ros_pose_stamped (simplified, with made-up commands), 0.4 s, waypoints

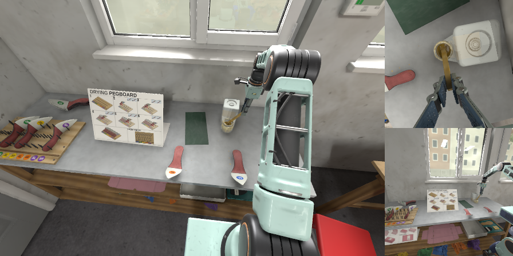R 667 -77 170, 1 4 -100, 100 -6 1, 13. Base. Head 6 49. Camera -2 143 763, 66 7 -75, 10 -99 0
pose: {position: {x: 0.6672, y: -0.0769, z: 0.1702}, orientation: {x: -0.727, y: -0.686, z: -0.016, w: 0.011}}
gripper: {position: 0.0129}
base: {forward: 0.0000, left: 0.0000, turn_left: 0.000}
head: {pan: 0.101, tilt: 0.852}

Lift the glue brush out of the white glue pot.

pose: {position: {x: 0.6659, y: -0.0584, z: 0.2014}, orientation: {x: -0.723, y: -0.688, z: 0.049, w: -0.050}}
gripper: {position: 0.0092}
base: {forward: 0.0000, left: 0.0001, turn_left: 0.000}
head: {pan: 0.098, tilt: 0.850}
